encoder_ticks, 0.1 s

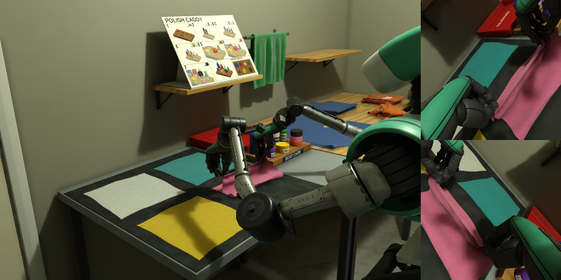R joints 69 31 -44 96 43 -82 25, 627 -104 874, 1 0 -100, 95 32 1, 0, tips 17 47 121, 24 57 126, 4 56 125, -12 50 121, -28 52 110. L joints 68 27 -40 92 45 -81 14, 638 95 874, 2 -1 -100, -90 44 -2, 0, tips 15 -51 120, 22 -55 125, 5 -54 123, -12 -51 122, -28 -54 109. Torso joints 160. Base. Camera -150 973 1365, 66 -69 -30, -73 -69 -3
2832,2397,1546,3146,2542,1112,2332,0,17,47,121,24,57,126,4,56,125,-12,50,121,-28,52,110,2817,2353,1595,3096,2560,1127,2205,0,15,-51,120,22,-55,125,5,-54,123,-12,-51,122,-28,-54,109,160,0,0,2048

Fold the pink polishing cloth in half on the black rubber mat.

2832,2395,1545,3140,2541,1115,2329,0,18,66,112,20,40,119,4,49,122,-12,50,121,-28,52,110,2817,2352,1594,3090,2559,1131,2202,0,18,-66,112,20,-41,119,4,-50,122,-12,-51,122,-28,-54,109,160,0,0,2048
